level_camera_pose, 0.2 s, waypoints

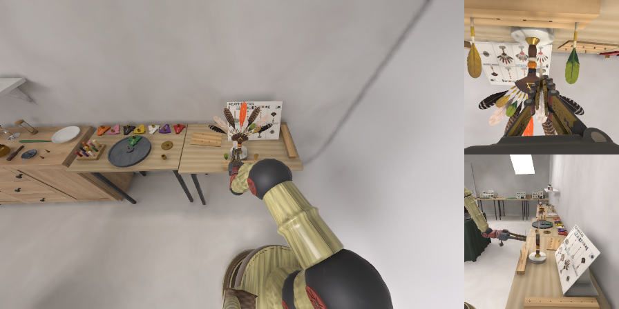R 24 778 629, -2 17 98, -100 8 -4, 5. Base. Camera 938, 0 79 62, 100 0 0
R506694407498517598400508496005 B500500500

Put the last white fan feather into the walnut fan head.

R507682413498517598401512496000
